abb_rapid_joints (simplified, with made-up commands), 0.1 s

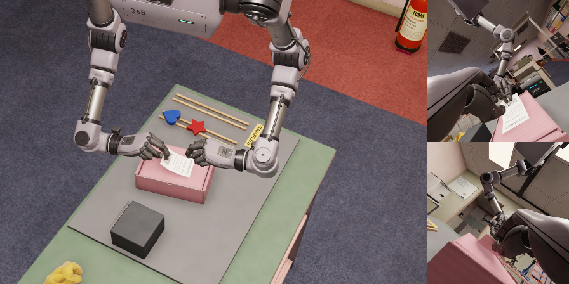R joints -23 -1 77 92 -94 -130, 114 8 116, 2 85 -53, -9 53 84, 0, tips 15 43 123, 21 54 125, 5 54 125, -12 43 56, -28 40 51. L joints -33 15 99 98 -85 -114, 114 101 149, 0 -72 -70, 0 70 -72, 12, tips 15 -33 124, 22 -61 125, 5 -61 125, -11 -40 66, -27 -37 60. Torso joints 794. Base. Camera 1208 355 1595, -62 -11 -77, -25 97 6
T_ROB_R: MoveAbsJ [-22.5,-1.0,77.2,91.8,-94.5,-130.0], v10, fine, tool0;
T_ROB_R: g_MoveTo 0.0;
T_ROB_R: Set_thumb [14.9,43.1,123.4];
T_ROB_R: Set_index [21.0,54.1,125.0];
T_ROB_R: Set_middle [5.0,53.7,124.9];
T_ROB_R: Set_ring [-11.8,43.3,55.8];
T_ROB_R: Set_little [-27.8,40.3,50.7];
T_ROB_L: MoveAbsJ [-33.1,14.8,99.0,98.3,-84.5,-113.9], v10, fine, tool0;
T_ROB_L: g_MoveTo 12.4;
T_ROB_L: Set_thumb [15.0,-33.1,124.0];
T_ROB_L: Set_index [21.7,-60.5,125.1];
T_ROB_L: Set_middle [5.0,-60.5,125.5];
T_ROB_L: Set_ring [-11.3,-40.1,65.8];
T_ROB_L: Set_little [-27.0,-37.3,59.6];
Set_torso [793.7];
Set_base [0.0,0.0,0.0];

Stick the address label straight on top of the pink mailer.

T_ROB_R: MoveAbsJ [-22.6,-1.0,77.4,91.8,-94.4,-129.9], v10, fine, tool0;
T_ROB_R: Set_thumb [16.2,53.9,119.4];
T_ROB_R: Set_index [20.1,46.5,122.1];
T_ROB_R: Set_middle [5.0,48.6,122.6];
T_ROB_R: Set_ring [-11.7,43.4,55.8];
T_ROB_R: Set_little [-27.6,40.4,50.6];
T_ROB_L: MoveAbsJ [-32.1,12.9,97.3,96.5,-85.1,-114.5], v80, fine, tool0;
T_ROB_L: g_MoveTo 12.6;
T_ROB_L: Set_thumb [15.0,-32.9,124.0];
T_ROB_L: Set_index [21.9,-60.6,125.1];
T_ROB_L: Set_middle [5.0,-60.8,124.7];
T_ROB_L: Set_ring [-11.5,-40.0,65.9];
T_ROB_L: Set_little [-27.2,-37.2,59.7];
Set_base [-0.1,0.0,0.0];
